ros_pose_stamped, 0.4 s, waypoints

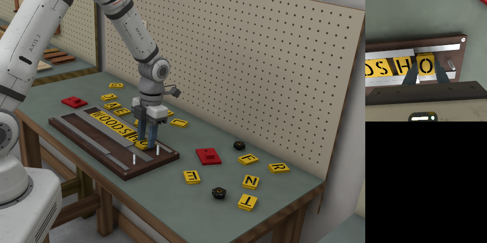R 389 -294 40, -7 7 -100, -67 -74 0, 37. Base. Camera -721 -470 651, 90 6 -43, 9 -99 6
pose: {position: {x: 0.3893, y: -0.2937, z: 0.0404}, orientation: {x: -0.931, y: 0.361, z: 0.045, w: 0.019}}
gripper: {position: 0.0367}
base: {forward: 0.0000, left: 0.0000, turn_left: 0.000}

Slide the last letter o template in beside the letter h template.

pose: {position: {x: 0.3904, y: -0.2946, z: 0.0365}, orientation: {x: -0.933, y: 0.359, z: 0.010, w: 0.006}}
gripper: {position: 0.0289}
base: {forward: 0.0003, left: 0.0000, turn_left: 0.000}
